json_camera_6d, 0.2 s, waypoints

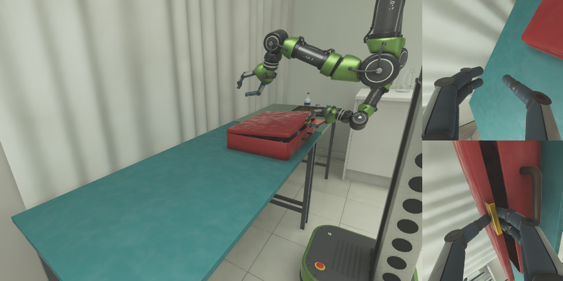R 547 -107 1243, -72 25 65, 27 96 -7, 7, tips 0 -11 145, 12 11 147, -12 15 148. L 148 -229 989, -64 41 65, 67 71 20, 33, tips 0 26 146, 12 -24 147, -12 -24 147. Base. Camera 473, -4 -94 -33
{"right": {"position": [0.547, -0.107, 1.243], "rotation": [0.639, -0.130, 0.758, 0.274, 0.959, -0.066], "gripper": 0.007, "thumb": [0.000, -0.011, 0.145], "index": [0.012, 0.011, 0.147], "middle": [-0.012, 0.015, 0.148]}, "left": {"position": [0.148, -0.229, 0.989], "rotation": [0.380, -0.568, 0.730, 0.671, 0.712, 0.205], "gripper": 0.033, "thumb": [0.000, 0.026, 0.146], "index": [0.012, -0.024, 0.147], "middle": [-0.012, -0.024, 0.147]}, "base": [0.000, 0.000, 0.000]}

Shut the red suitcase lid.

{"right": {"position": [0.547, -0.101, 1.245], "rotation": [0.638, -0.126, 0.759, 0.271, 0.960, -0.068], "gripper": 0.000, "thumb": [0.000, -0.003, 0.143], "index": [0.012, -0.003, 0.140], "middle": [-0.012, 0.000, 0.142]}, "left": {"position": [0.148, -0.229, 0.989], "rotation": [0.380, -0.568, 0.730, 0.672, 0.712, 0.205], "gripper": 0.033, "thumb": [0.000, 0.026, 0.146], "index": [0.012, -0.024, 0.147], "middle": [-0.012, -0.024, 0.147]}, "base": [0.000, 0.000, 0.000]}
